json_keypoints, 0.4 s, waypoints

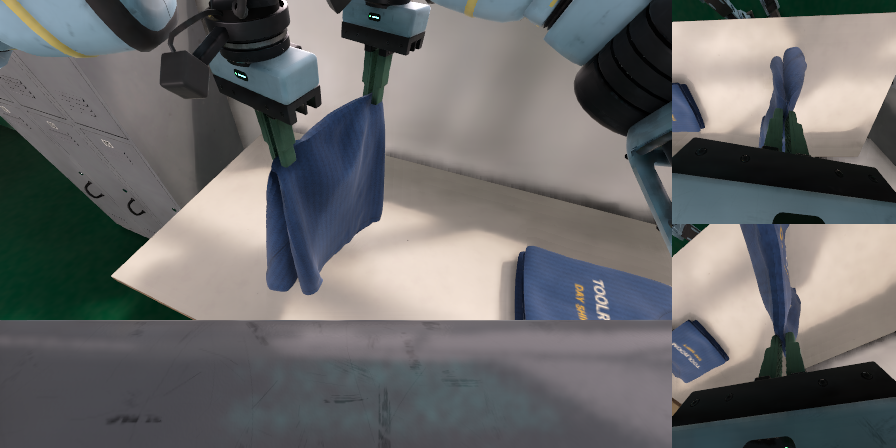R 532 -63 1223, -4 3 -100, 63 78 0, 7. L 372 69 1222, 4 -4 -100, 62 79 -1, 6. Base. Head 0 52. Camera 91 0 1432, 62 0 -79, 0 -100 0
{"right": {"points": [536.3, -66.6, 1342.6, 523.3, -73.0, 1222.7, 540.3, -52.0, 1222.7]}, "left": {"points": [367.3, 73.7, 1342.0, 379.9, 79.3, 1222.1, 364.0, 59.0, 1222.2]}, "base": [0.0, 0.0, 0.000], "head": [0.000, 0.908]}

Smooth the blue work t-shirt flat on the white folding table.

{"right": {"points": [532.7, -84.1, 1349.2, 517.9, -88.1, 1229.4, 539.4, -70.4, 1229.4]}, "left": {"points": [392.9, 85.8, 1349.4, 406.8, 89.2, 1229.4, 386.0, 71.5, 1229.6]}, "base": [0.0, 0.2, 0.000]}
